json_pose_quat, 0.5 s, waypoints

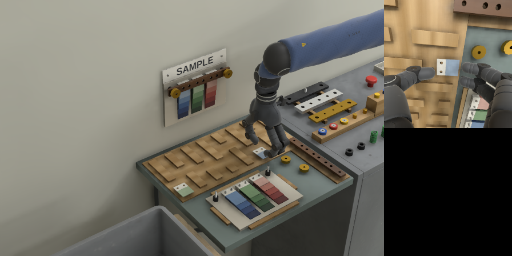R 710 -190 35, -1 0 -100, -100 9 1, 48, tips 0 -36 159, 15 35 161, -15 34 160. Base. Camera -318 1038 1225, 61 -55 -57, -67 -74 0
{"arm": {"position": [0.710, -0.190, 0.035], "rotation": [0.003, 0.674, -0.738, -0.001], "gripper": 0.048, "thumb": [0.000, -0.036, 0.159], "index": [0.015, 0.035, 0.161], "middle": [-0.015, 0.034, 0.160]}, "base": [0.000, 0.000, 0.000]}

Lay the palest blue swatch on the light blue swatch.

{"arm": {"position": [0.710, -0.191, 0.015], "rotation": [0.001, 0.675, -0.738, -0.002], "index": [0.015, 0.035, 0.160]}}
